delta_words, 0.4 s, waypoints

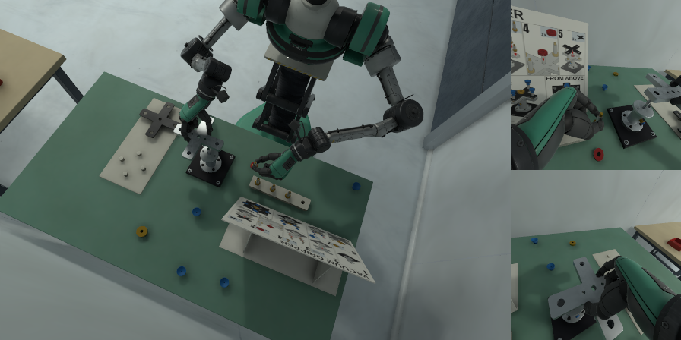R -123 824 447, 15 92 -36, -93 0 -37, 34, tips 15 13 124, 15 79 125, 7 45 63, -10 43 56, -22 41 51. L 71 877 374, -69 67 28, 37 0 93, 1, tips 16 -36 124, 16 -58 126, 6 -45 65, -10 -42 58, -22 -41 52. Base. Camera 1004, 7 92 37, 100 -8 0

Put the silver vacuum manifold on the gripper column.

R right 24 down 14 near 11 tipaway 0 close 15t501514498i502485498m500500500r500500500l501500500 L right 1 up 1 tipaway 0 close 1t501492498i501507498m500500500r500500500l501501501
